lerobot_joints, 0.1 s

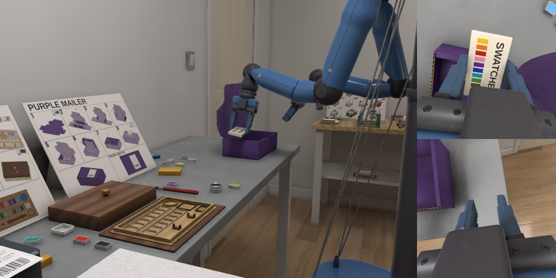R joints -3 -25 127 -2 -67 3, 409 -206 129, 58 -1 -82, 0 -100 1, 33. L joints -18 12 95 -14 -102 107, 519 126 120, 15 21 -97, 99 2 16, 55. Torso joints 762. Base. Camera 21 1516 361, 41 -89 -19, -91 -41 0
{"right_j1.pos": -3.2, "right_j2.pos": -24.7, "right_j3.pos": 126.9, "right_j4.pos": -2.4, "right_j5.pos": -67.1, "right_j6.pos": 3.3, "right_grip.pos": 35, "left_j1.pos": -18.5, "left_j2.pos": 12.3, "left_j3.pos": 94.7, "left_j4.pos": -14.4, "left_j5.pos": -102.0, "left_j6.pos": 107.3, "left_grip.pos": 59, "t1.pos": 761.5, "forward.pos": 0.0, "left.pos": 0.0, "turn_left.pos": 0.0}

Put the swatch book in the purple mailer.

{"right_j1.pos": -3.1, "right_j2.pos": -24.7, "right_j3.pos": 126.9, "right_j4.pos": -2.3, "right_j5.pos": -67.1, "right_j6.pos": 3.2, "right_grip.pos": 35, "left_j1.pos": -24.4, "left_j2.pos": 14.5, "left_j3.pos": 91.8, "left_j4.pos": -13.9, "left_j5.pos": -102.3, "left_j6.pos": 110.8, "left_grip.pos": 53, "t1.pos": 761.6, "forward.pos": 0.0, "left.pos": 0.0, "turn_left.pos": 0.0}
